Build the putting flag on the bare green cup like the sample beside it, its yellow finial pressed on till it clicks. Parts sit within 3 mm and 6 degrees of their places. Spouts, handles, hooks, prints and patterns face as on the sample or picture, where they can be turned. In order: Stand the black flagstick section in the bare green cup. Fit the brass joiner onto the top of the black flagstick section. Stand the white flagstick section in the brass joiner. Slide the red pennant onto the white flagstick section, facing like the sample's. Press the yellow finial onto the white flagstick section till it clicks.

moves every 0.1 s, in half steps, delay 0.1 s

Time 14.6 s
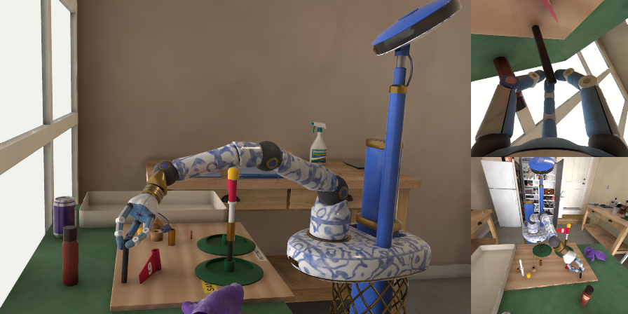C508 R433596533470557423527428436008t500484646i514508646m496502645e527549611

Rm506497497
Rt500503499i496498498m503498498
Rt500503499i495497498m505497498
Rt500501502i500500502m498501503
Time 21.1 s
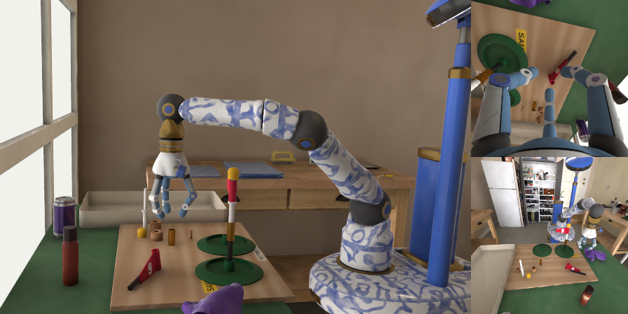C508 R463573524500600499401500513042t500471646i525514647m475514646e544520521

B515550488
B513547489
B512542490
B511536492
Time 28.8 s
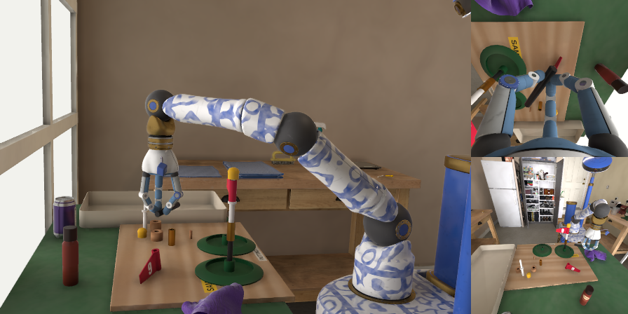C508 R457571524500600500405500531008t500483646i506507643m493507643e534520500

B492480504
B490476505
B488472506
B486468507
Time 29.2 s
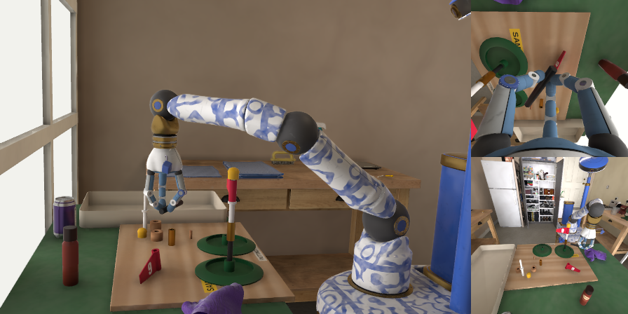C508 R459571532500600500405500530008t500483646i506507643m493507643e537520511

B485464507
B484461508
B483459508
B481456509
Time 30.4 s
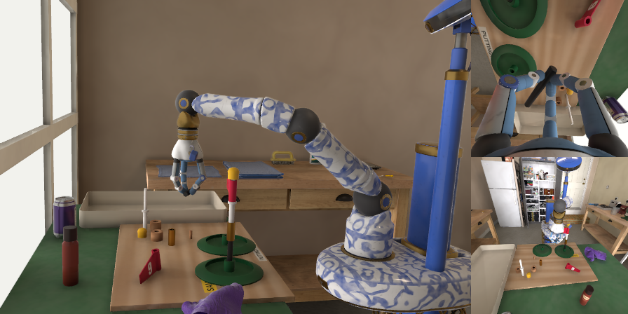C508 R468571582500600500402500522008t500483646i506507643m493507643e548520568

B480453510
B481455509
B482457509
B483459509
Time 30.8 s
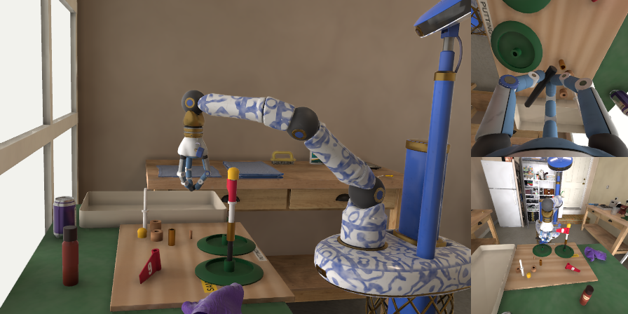C508 R471571599500600500402500519008t500483646i506507643m493507643e550520587

B484462508
B486466507
B487470506
B488473506
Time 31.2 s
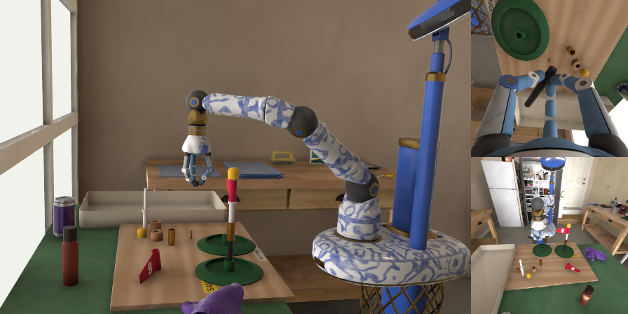C508 R472571612500600500401500517008t500483646i506507643m493507643e551520599

B490477505
B492482504
B494487502
B496491502
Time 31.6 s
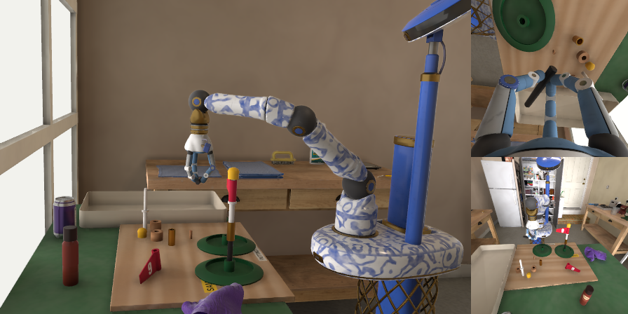C508 R473571621500600500401500515008t500483646i506507643m493507643e552520610

B498495501
hold
hold
hold
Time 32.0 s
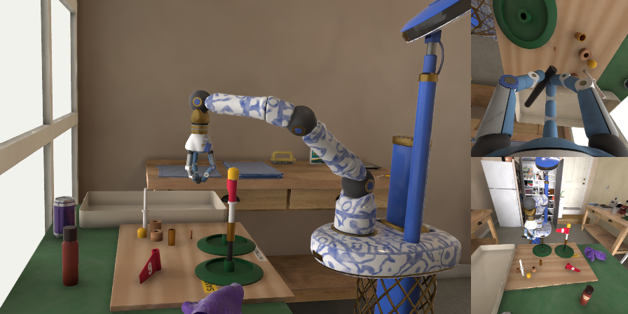C508 R473571622500600500401500515008t500483646i506507643m493507643e553520611

hold
R514508496486502504500
R530518489470502509500
R536518489460502511500
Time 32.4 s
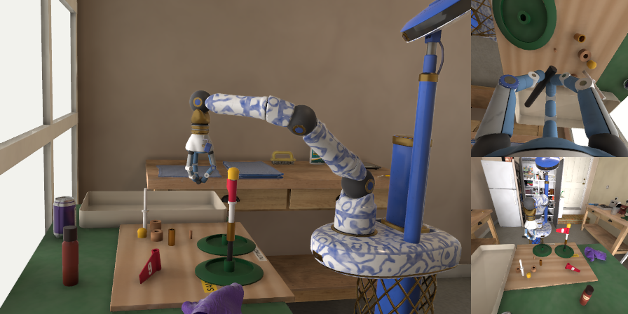C508 R474573621498600493401499516008t500483646i506507643m493507643e557515612

R530516491454504514500
R526516493452504514500
R526514493452504512500
R526516493452504512500
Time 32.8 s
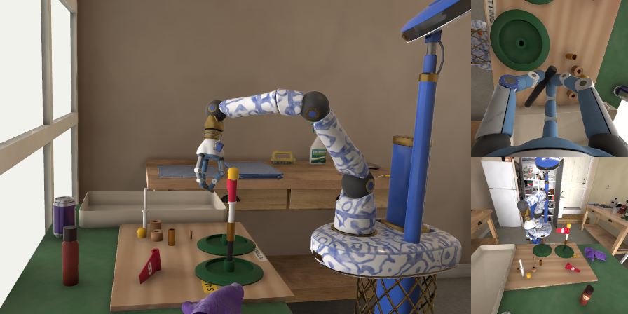C508 R480576619489593465402496519008t500483646i506507643m493507643e564508617

R526518491452504512500e509484534
R526518491450504512500
R526518491450504512500
R526520493450502510500
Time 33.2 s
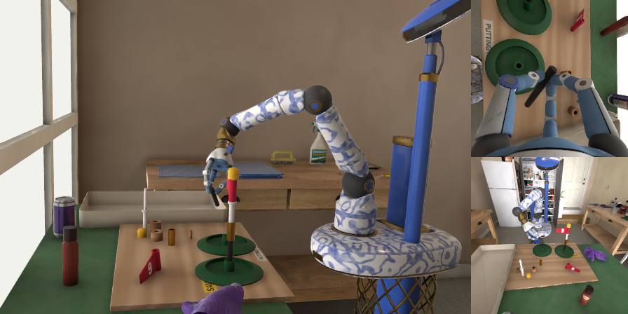C508 R486579615479570431403495524008t500483646i506507643m493507643e566503627

R526520491452502510500
R524520489452502510500
R524520489450502512500
R524522489450500512500
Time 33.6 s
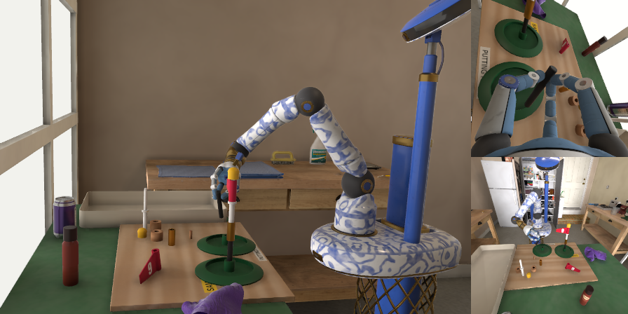C508 R491583613473539412404497527008t500483646i506507643m493507643e558508633

R524524489452500510500
R524528489462500507500
R522530491474500505500e463536525
R514518494486500502500e481520521
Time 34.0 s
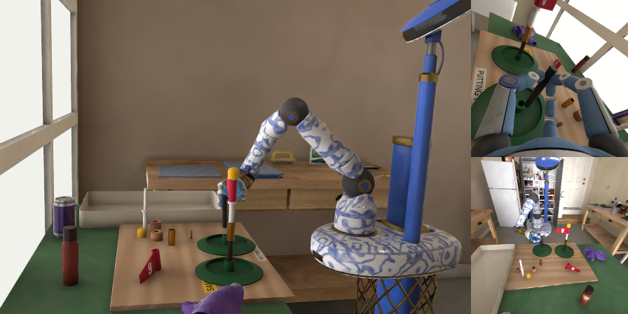C508 R495587611471510405404499529008t500483646i506507643m493507643e549515637

R506506498
hold
R500500500
hold
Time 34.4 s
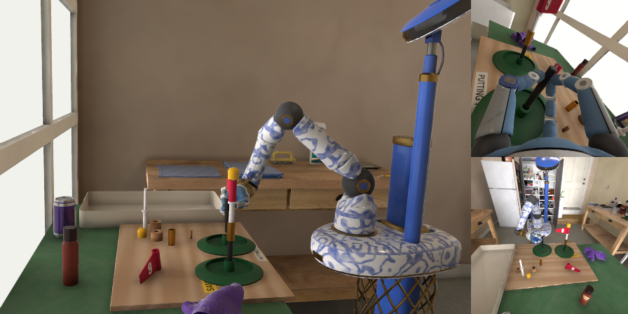C508 R497589610471504404404499529008t500483646i506507643m493507643e547518639

hold
hold
R500502500
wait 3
R500502502
R502506502498500502500
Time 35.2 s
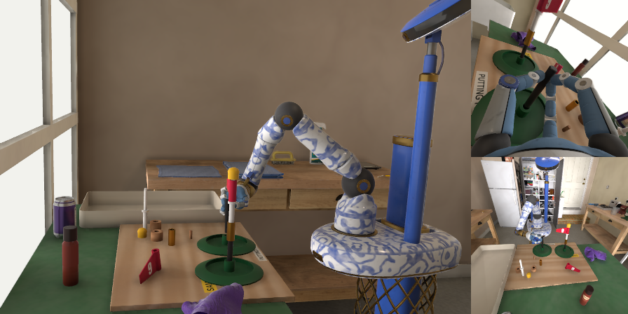C508 R497589610471504404404499529008t500483646i506507643m493507643e546518640

R502508502496500502500e493508516
R502510502e495506522
R500508502e497504518
R500508500e498502514
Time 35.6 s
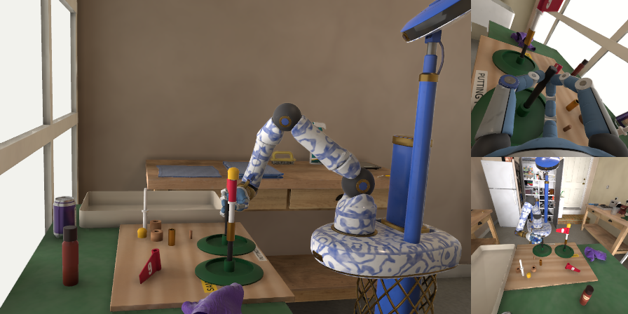C508 R497591610471502404404499529008t500483646i506507643m493507643e545519642

R500508498e498502514
hold
hold
R500502500
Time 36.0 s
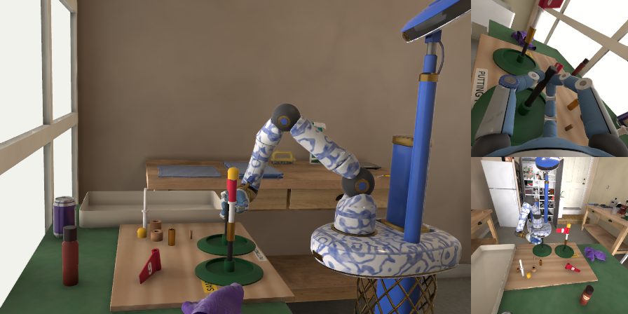C508 R497592610471502404404499529008t500483646i506507643m493507643e545520645

R500512500e496506512
R500524500t500510496e493512524
R502528502t500505498i500496499m500497499
R502526500502500500500t500496500i511503502m490503502
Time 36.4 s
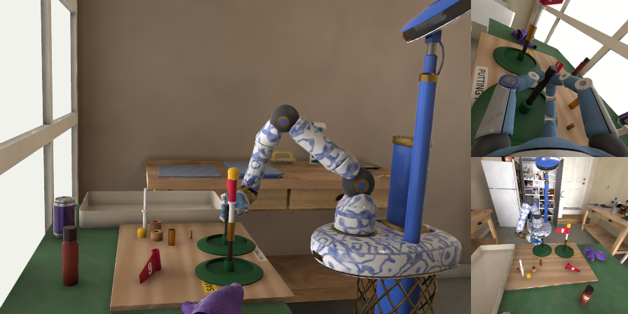C508 R497596610471502404404499529008t500483646i506507643m493507643e543522648

R500514500t500489500i518507503m483507503
R500504500t500488500i520508503m482508503
Rt500491501i513506502m489506502
Rt500497501i505503501
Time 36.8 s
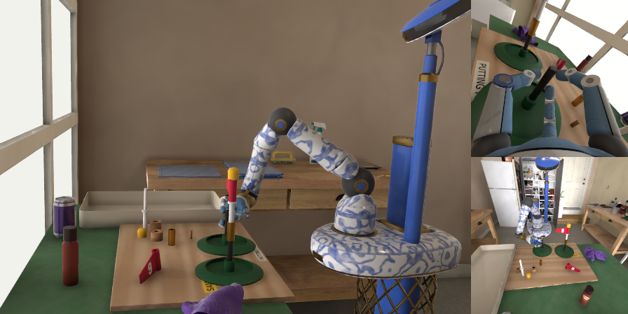C508 R497599610471503404404498529037t500472646i522513646m477513646e542524648

Rm499500500
Rt500501500
hold
hold
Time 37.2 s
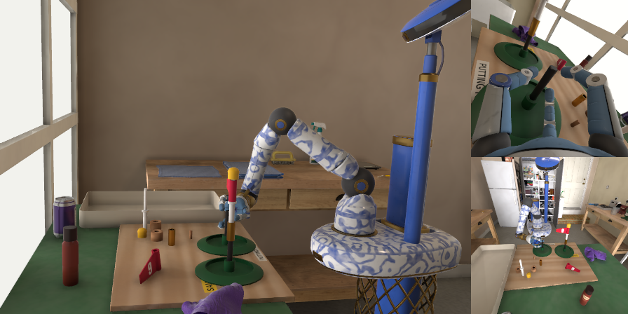C508 R497599610471503404404499529042t500471647i525515647m475514646e542524648

hold
hold
hold
R507498524t500501500i499499500
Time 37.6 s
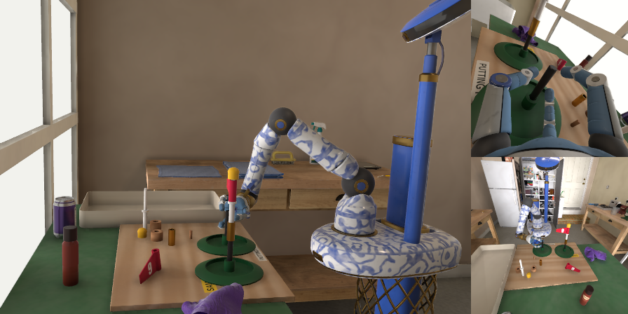C508 R497599610471503404404499529042t500471647i525515647m475514646e542524648

R510498548502500500500t500505499i495497499m504498499e505496534
R488498554518504507500t500502500i498499500m501499500e519480533
R461496545537508515500t500504499i495497499m504498499e530464509
R453494534549510518500t500499500i501500500m500500501
